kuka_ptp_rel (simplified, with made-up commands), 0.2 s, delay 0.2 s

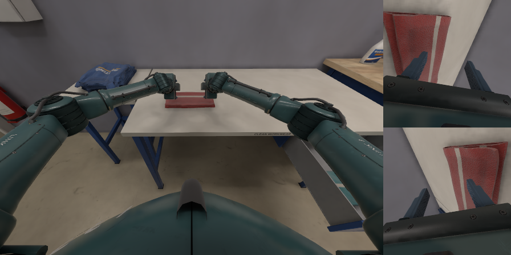R joints 76 18 -80 65 35 -48 -32, 737 -77 912, 82 13 -56, -57 1 -82, 76. L joints 80 20 -88 66 37 -46 -27, 736 90 909, 82 -12 -56, 57 0 82, 76. Torso joints 328. Base. Head 0 46. Camera 110 0 1257, 70 0 -72, 0 -100 0

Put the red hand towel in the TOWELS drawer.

R: PTP_REL {A1 -0.26, A2 -1.95, A3 0.10, A4 -3.93, A5 0.04, A6 2.29, A7 -0.75}
L: PTP_REL {A1 -0.22, A2 -1.53, A3 -0.02, A4 -3.70, A5 1.32, A6 1.88, A7 -1.88}
